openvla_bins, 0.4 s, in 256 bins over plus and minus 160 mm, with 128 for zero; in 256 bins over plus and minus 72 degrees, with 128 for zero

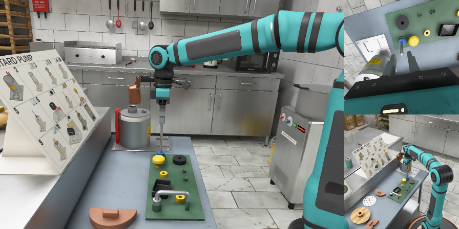R -38 16 897, -5 95 31, 5 31 -95, 30. Camera 469, 5 -95 -31

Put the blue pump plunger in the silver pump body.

127 150 134 128 128 128 69
